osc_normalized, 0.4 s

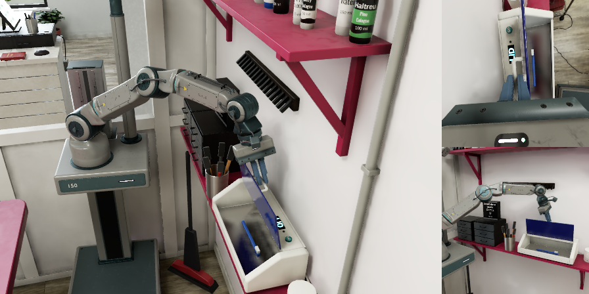R 549 557 244, 25 24 -94, 9 -97 -22, 8. Camera 1518 269 944, -85 14 -51, 16 99 1

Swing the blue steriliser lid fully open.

[-0.006, 0.049, 0.000, -0.033, -0.011, -0.009, 0.99]
